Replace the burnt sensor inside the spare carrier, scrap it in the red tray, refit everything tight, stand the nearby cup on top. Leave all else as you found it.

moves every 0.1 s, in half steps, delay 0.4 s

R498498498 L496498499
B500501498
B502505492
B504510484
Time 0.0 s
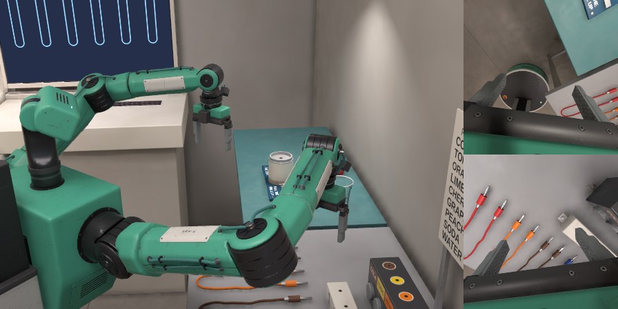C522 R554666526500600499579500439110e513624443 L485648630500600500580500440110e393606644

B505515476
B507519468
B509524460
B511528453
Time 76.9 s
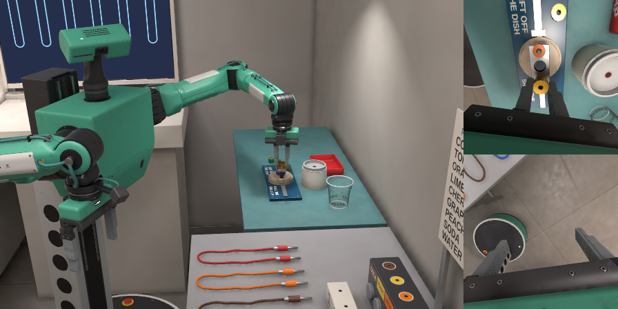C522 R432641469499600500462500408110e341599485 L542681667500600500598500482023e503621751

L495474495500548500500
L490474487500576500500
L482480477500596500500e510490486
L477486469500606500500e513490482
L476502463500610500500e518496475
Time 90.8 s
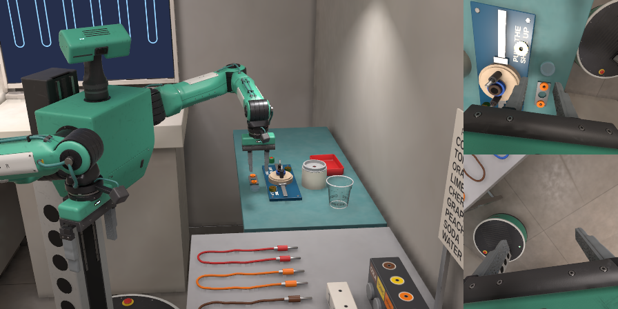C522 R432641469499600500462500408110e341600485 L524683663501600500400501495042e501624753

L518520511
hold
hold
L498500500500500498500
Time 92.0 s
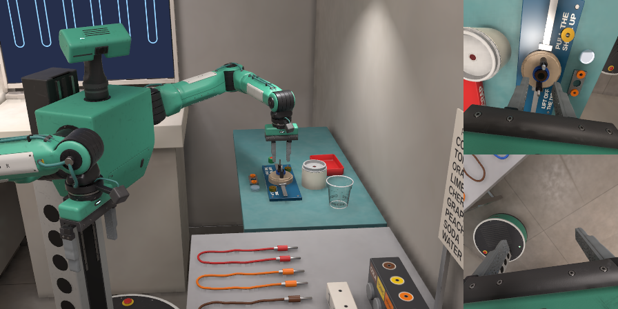C522 R432641469499600500462500408110e341599485 L542681673500600500400500495038e499624755

hold
L498500500
L498498500500500500467
hold
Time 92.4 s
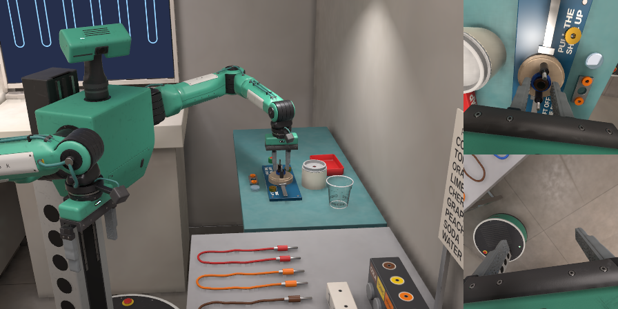C522 R432641469499600500462500408110e341599485 L542690673500600501400500495033e500627755

L498498502
hold
hold
hold
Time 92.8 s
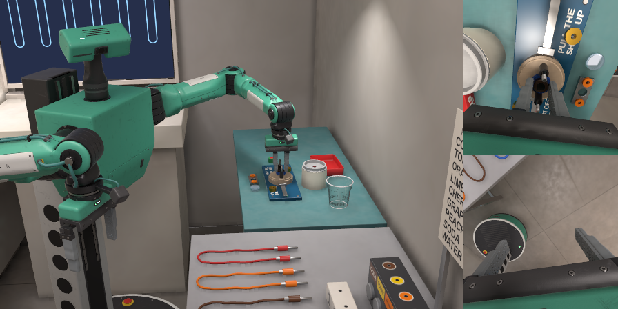C522 R432641469499600500462500408110e341599485 L542690673500600501400500495023e500627755

L498488500
L498474500
L498460502
L498452502
L500442502
L507440505e500478498
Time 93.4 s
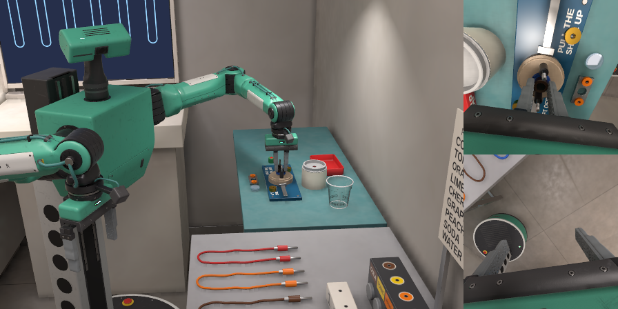C522 R432641469499600500462500408110e341599485 L542689673500600501400500495022e500627755

L530448519
L552464534
L575482547
L586498555
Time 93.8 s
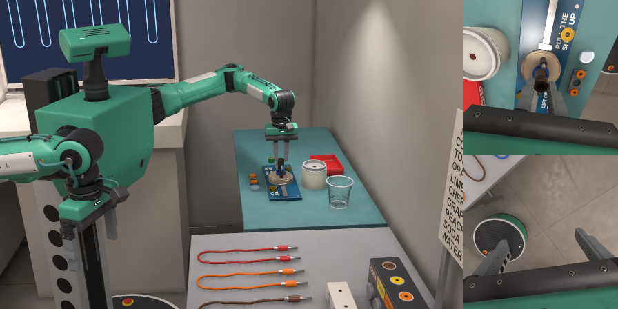C522 R432641469499600500462500408110e341599485 L542679673500600500400500496022e499625755

L590508556
L590516556e512500486
L590524556
L588528554
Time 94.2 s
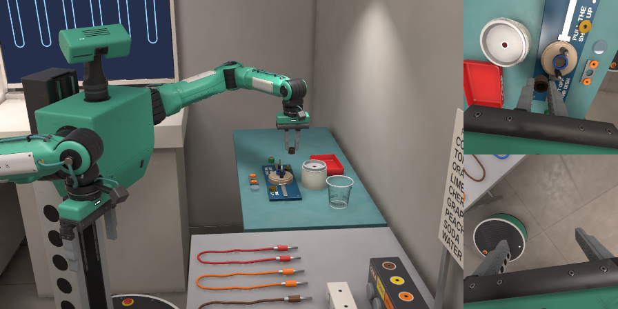C522 R432641469499600500462500408110e341599485 L555673681499600500400499496022e499622755

L581538552
L575544547
L552546532
L529538518
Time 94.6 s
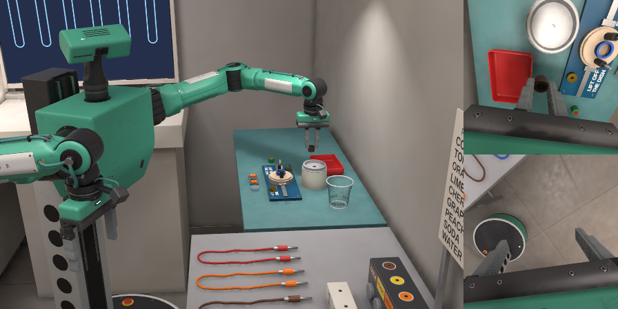C522 R432641469499600500462500408110e341600485 L574677692499600500400499496022e502623752

L510522509
hold
hold
hold
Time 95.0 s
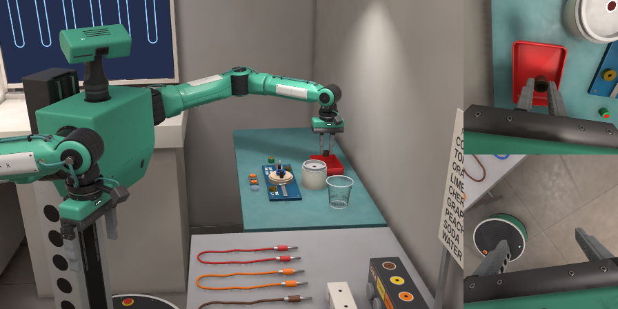C522 R432641469499600500462500408110e341600485 L587686700499600500400499495022e506626747

hold
hold
L500498500
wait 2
L498498500
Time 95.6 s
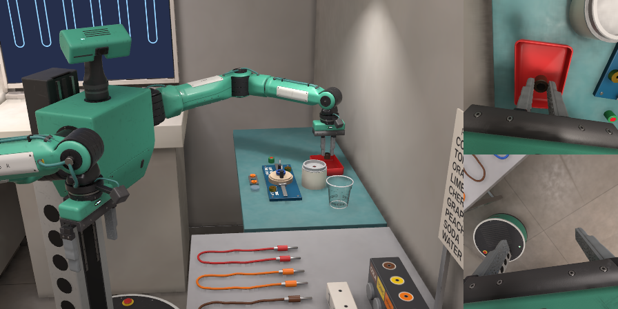C522 R432641469499600500462500408110e341600485 L588688701500600501400500496022e507627746

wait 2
L498518500e503502495
L498536500e503508495
L498546500e503514495
L498542500e503516495
L498528500e503512495
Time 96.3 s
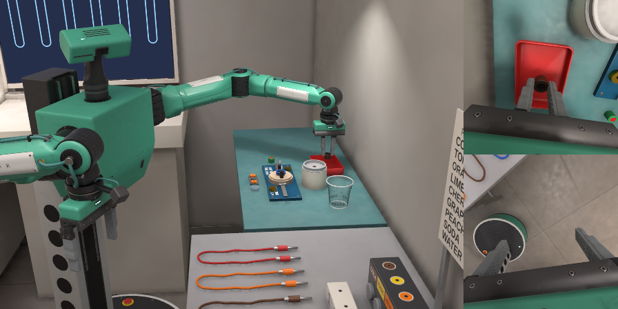C522 R432641469499600500462500408110e341600485 L588688701500600501400500495022e507627746

L498514500500500500510e501502496
L498506500
L500500500500500500511
hold
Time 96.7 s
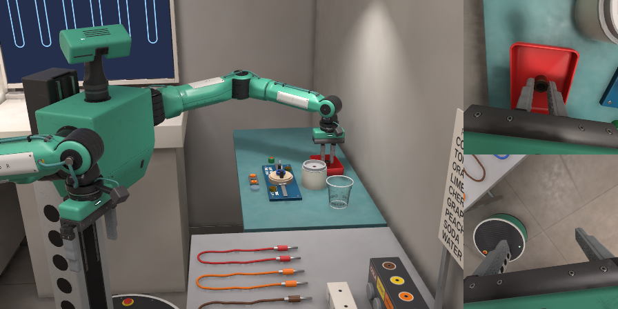C522 R432641469499600500462500408110e341600485 L588696701500600501400500495022e507630745

hold
hold
L496478503
L492458503
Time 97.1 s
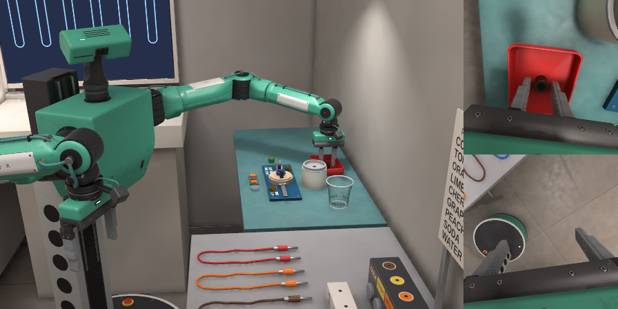C522 R432641469499600500462500408110e341600485 L588698701500600501400500495033e508630745

L473446510
L449450521500500498503
L424460533
L407472540
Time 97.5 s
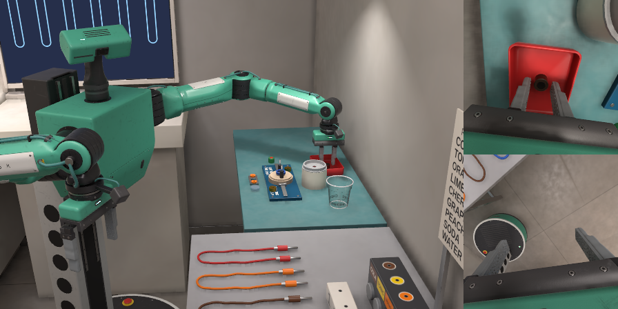C522 R432641469499600500462500408110e341600485 L588696701499600501400499495033e507629745

L398484543
L395492541e424506567
L395500541e423508561
L395506541
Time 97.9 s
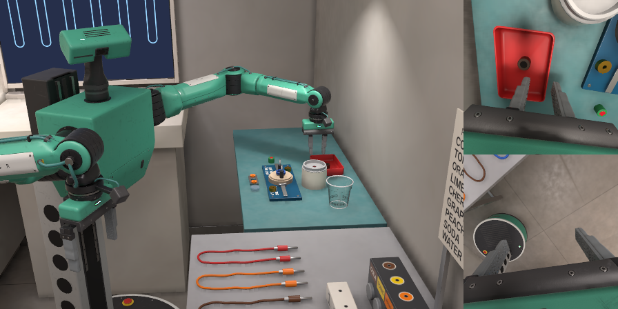C522 R432641469499600500462500408110e341600485 L576687705501600501400501496036e500627754

L397518541
L407528538500500502503
L432534527
L460534515
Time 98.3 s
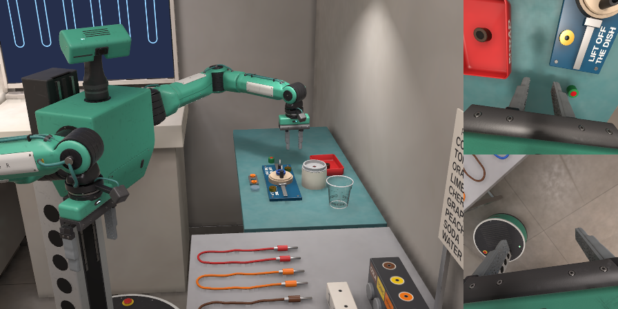C522 R432641469499600500462500408110e341599485 L555685714501600501400501496036e484629769

L483522505
L492508501
hold
hold
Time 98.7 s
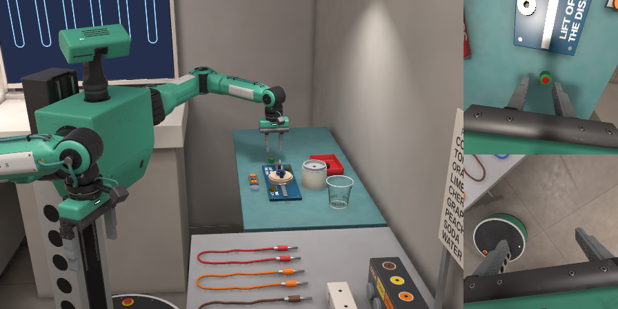C522 R432641469499600500462500408110e341599485 L538691720501600501400501496039e467633779

hold
hold
L498510502498500500494
L497520505
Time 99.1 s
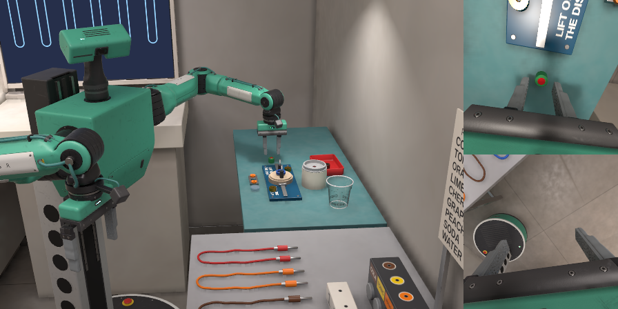C522 R432641469499600500462500408110e341599485 L537693721500600501400500496039e466633780

L495526505
L496524503
L498516500
hold
hold
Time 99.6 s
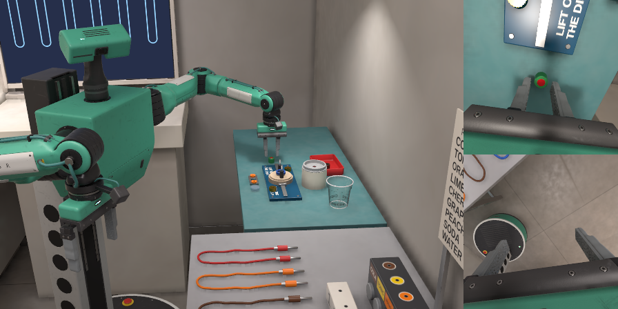C522 R432641469499600500462500408110e341599485 L537696721500600500400500496033e465633780

L498498500500500500467
hold
hold
hold
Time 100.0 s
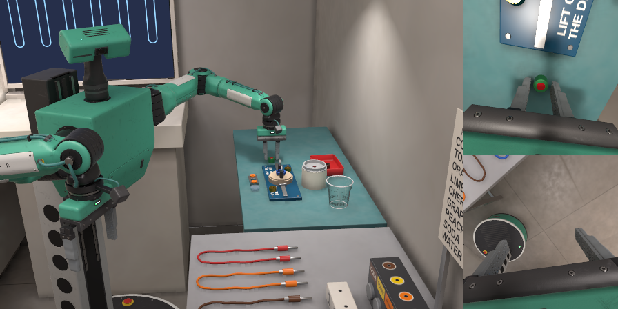C522 R432641469499600500462500408110e341599485 L537699721500600500400500496033e465633780

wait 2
L498478498
L498456490
L502438465
L504432440
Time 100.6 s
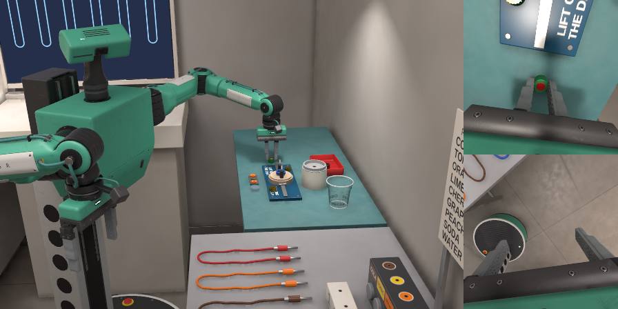C522 R432641469499600500462500408110e341599485 L537699721500600500400500496022e465633780

L507436422
L508444412
L509450405e571472454
L508456403500500500500
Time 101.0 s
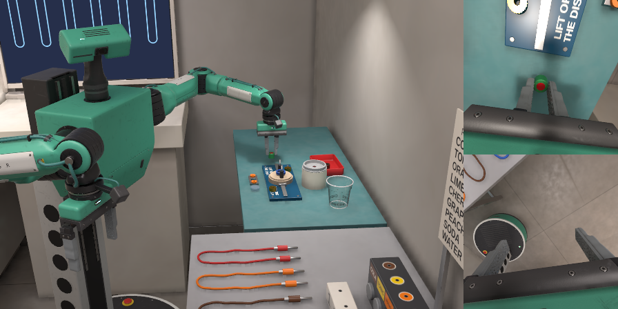C522 R432641469499600500462500408110e341599485 L537692718500600500400500496022e467633779

L510464401
L508474401
L509488409
L506506424
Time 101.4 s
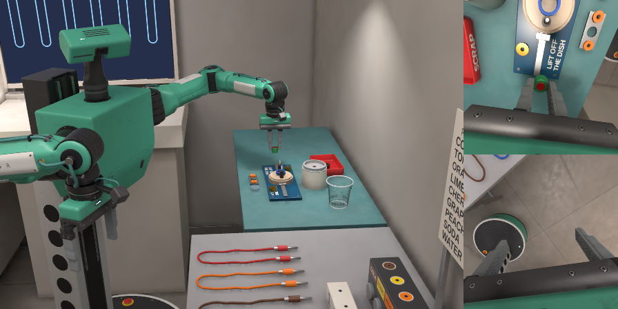C522 R432641469499600500462500408110e341599485 L539680700500600500400500496022e480629772

L502528453
L501544480e517504481
L499546496
L498538500
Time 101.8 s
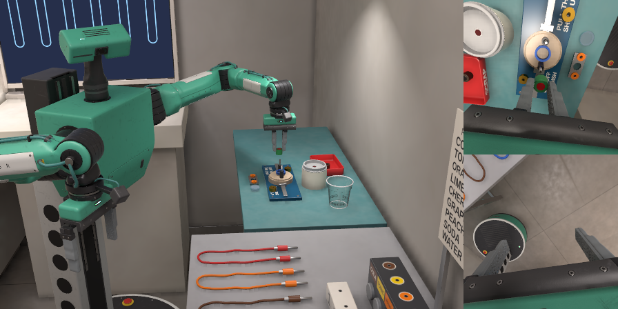C522 R432641469499600500462500408110e341599485 L541674680500600501400500495022e495624760

L498522502
hold
hold
hold
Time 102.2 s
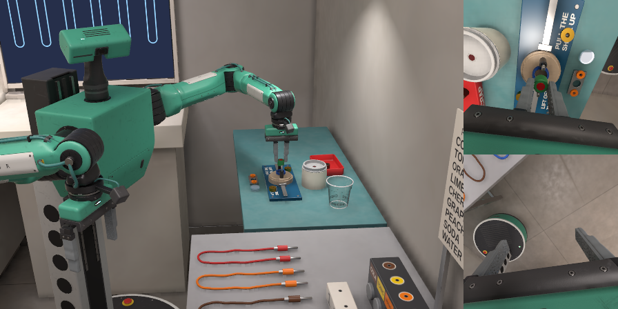C522 R432641469499600500462500408110e341600485 L542682673500600500400500495022e499625755

L498500502
L498506502
L498510502
L498510502
L498508502
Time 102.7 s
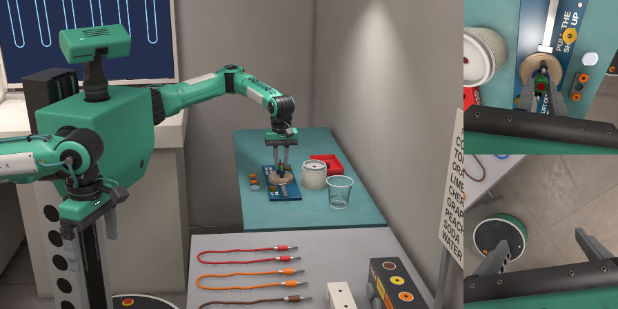C522 R432641469499600500462500408110e341600485 L542685673500600500400500495022e499626755

L498508500
L498510500
L498512500
L498510502
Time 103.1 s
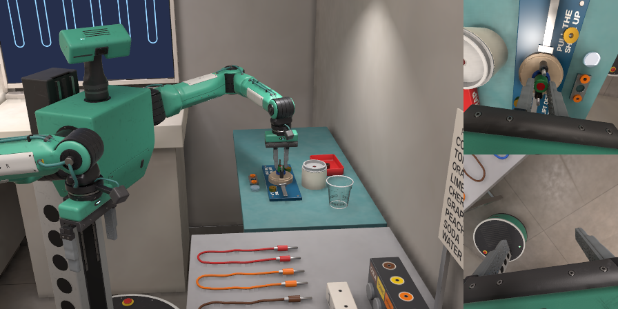C522 R432641469499600500462500408110e341600485 L542687673500600500400500495022e499626755

L498508502
L498506502
hold
hold
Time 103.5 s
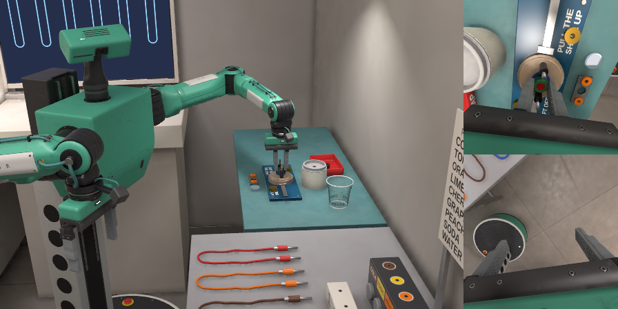C522 R432641469499600500462500408110e341600485 L542689673500600500400500495022e499627755

hold
hold
hold
L498502502
hold
hold
L498498502
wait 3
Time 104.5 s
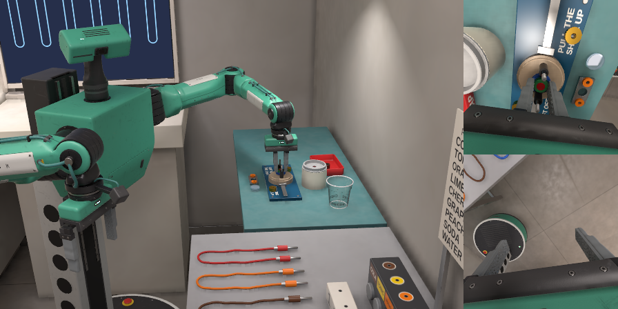C522 R432641469499600500462500408110e341599485 L542691673500600500400500495022e499628755

L498498502500500500511
hold
hold
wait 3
L498478500
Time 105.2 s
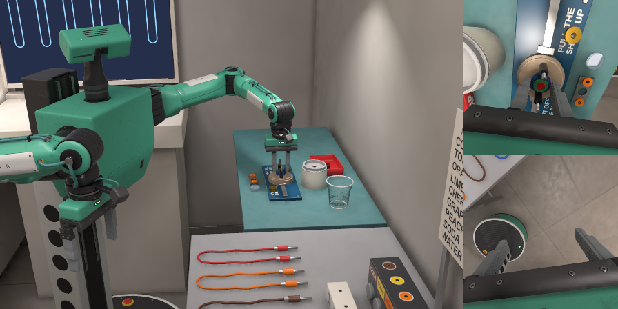C522 R432641469499600500462500408110e341600485 L542690673500600500400500495033e499628755

L498456500
L496442499
L487442496500500500506
L461454482
L432472467500500500508
L416504459e510490486
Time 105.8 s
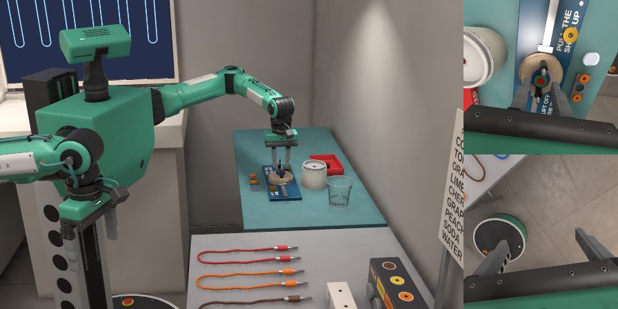C522 R432641469499600500462500408110e341600485 L542685673500600500400500495033e499627755

L414532457500500500503
L429562465
L449580476
L472574488
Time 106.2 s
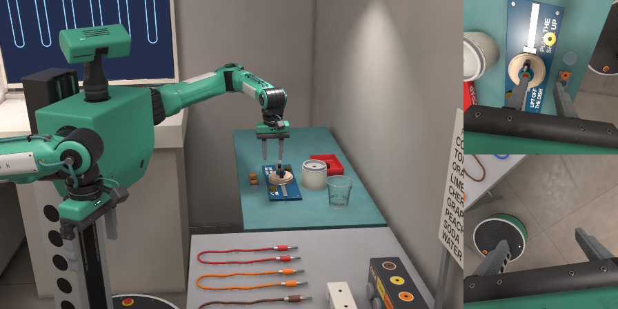C522 R432641469499600500462500408110e341600485 L532677668500600500400500495043e499624755

L487554496
L496528501
L498510502
hold
